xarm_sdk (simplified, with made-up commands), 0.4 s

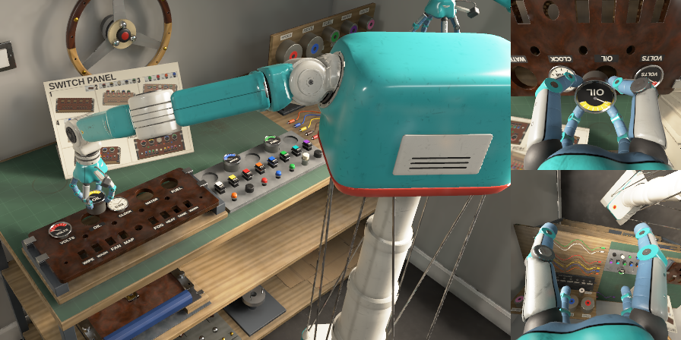R 386 -159 474, 0 0 -100, 0 100 0, 126, tips 0 -73 123, 72 0 123, 0 72 123, -72 0 123. L 130 774 134, -1 1 -100, -98 18 1, 51, tips 0 32 123, 33 0 123, 0 -32 123, -31 0 123. Base. Camera -996 509 1111, 78 -11 -62, -9 -99 6
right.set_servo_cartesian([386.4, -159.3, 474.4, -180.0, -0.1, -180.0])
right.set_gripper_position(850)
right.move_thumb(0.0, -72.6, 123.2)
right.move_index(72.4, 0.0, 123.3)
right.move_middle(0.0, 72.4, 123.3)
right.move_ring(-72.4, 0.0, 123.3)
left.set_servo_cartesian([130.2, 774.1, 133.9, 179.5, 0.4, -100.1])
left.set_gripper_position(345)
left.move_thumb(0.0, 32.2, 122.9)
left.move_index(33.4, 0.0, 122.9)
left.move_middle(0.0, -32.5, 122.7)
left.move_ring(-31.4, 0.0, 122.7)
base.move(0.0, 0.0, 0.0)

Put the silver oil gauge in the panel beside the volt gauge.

right.set_servo_cartesian([386.5, -159.5, 474.3, -180.0, -0.1, -180.0])
left.set_servo_cartesian([117.7, 792.6, 122.9, 179.1, 0.7, -100.1])
left.set_gripper_position(247)
left.move_thumb(0.0, 12.2, 115.2)
left.move_index(5.5, 0.0, 111.2)
left.move_middle(2.0, -5.5, 111.7)
left.move_ring(-6.0, 0.0, 112.2)
